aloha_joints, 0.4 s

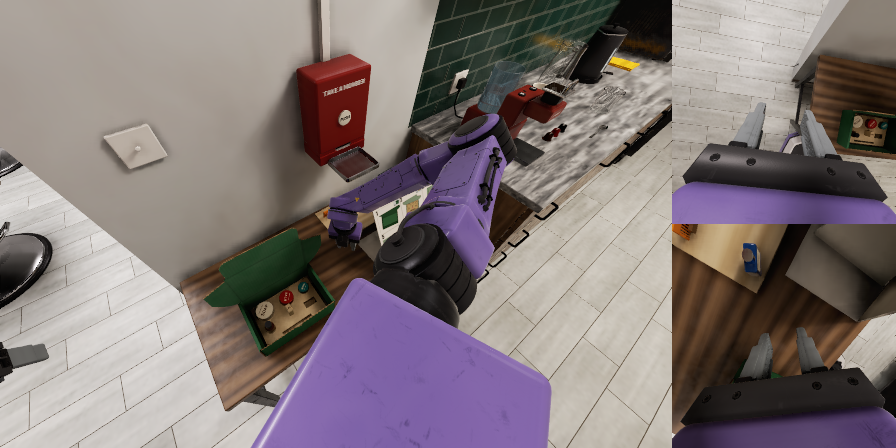R joints 43 98 92 119 45 63 90, 295 -478 122, 0 -15 -99, -96 -28 4, 36. L joints 127 38 46 104 88 52 19, 577 148 365, 38 -19 -91, -43 -90 1, 50. Torso joints 831. Base. Head -59 53. Camera 88 -64 839, 31 -52 -80, -86 -51 0
[2.213, 0.659, 0.804, 1.813, 1.529, 0.904, 0.325, 0.53, 0.754, 1.707, 1.613, 2.069, 0.779, 1.095, 1.576, 0.38, 0.831, 0.000, 0.000, 0.000, -1.030, 0.920]

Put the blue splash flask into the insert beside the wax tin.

[2.212, 0.658, 0.805, 1.811, 1.530, 0.904, 0.324, 0.53, 0.792, 1.573, 1.602, 1.853, 0.618, 1.152, 1.717, 0.38, 0.831, 0.000, 0.000, 0.000, -1.029, 0.920]
